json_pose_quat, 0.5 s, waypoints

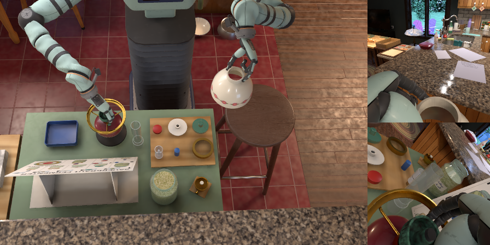R 521 -242 169, -1 -1 -100, 76 65 -1, 47, tips 14 11 105, 18 70 105, 3 70 105. L 560 223 466, 50 -52 -70, -72 -69 0, 33, tips 11 -7 105, 12 -69 105, 5 -38 52. Base. Camera 1214 -48 1432, -45 8 -89, 8 100 4
{"right": {"position": [0.521, -0.242, 0.169], "rotation": [0.001, -0.421, -0.907, 0.006], "gripper": 0.047, "thumb": [0.014, 0.011, 0.105], "index": [0.018, 0.070, 0.105], "middle": [0.003, 0.070, 0.105]}, "left": {"position": [0.560, 0.223, 0.466], "rotation": [0.153, 0.848, -0.360, 0.357], "gripper": 0.033, "thumb": [0.011, -0.007, 0.105], "index": [0.012, -0.069, 0.105], "middle": [0.005, -0.038, 0.052]}, "base": [0.000, 0.000, 0.000]}

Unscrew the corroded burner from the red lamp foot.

{"right": {"position": [0.521, -0.242, 0.168], "rotation": [0.001, 0.065, -0.998, 0.002], "gripper": 0.033, "thumb": [0.015, 0.046, 0.094], "index": [0.017, 0.046, 0.100], "middle": [0.003, 0.056, 0.102]}, "left": {"position": [0.560, 0.224, 0.466], "gripper": 0.018, "thumb": [0.014, -0.036, 0.100], "index": [0.015, -0.040, 0.098], "middle": [0.005, -0.037, 0.053]}}
